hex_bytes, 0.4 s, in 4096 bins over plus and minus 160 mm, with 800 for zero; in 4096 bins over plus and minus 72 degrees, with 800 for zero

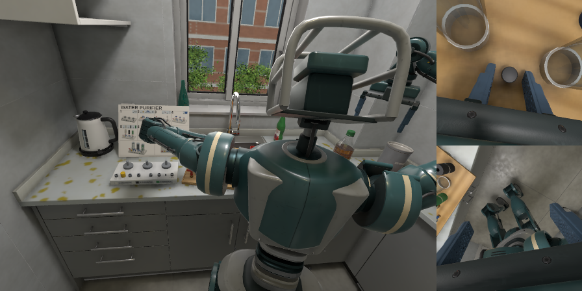R 521 227 603, 0 100 0, 75 1 -67, 110. L 16 650 953, 2 85 53, 100 0 -3, 39. Base. Camera 686, 3 50 87, 100 -7 0

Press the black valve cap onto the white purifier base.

8008008008008008000008017F5832800800800FF0800800800
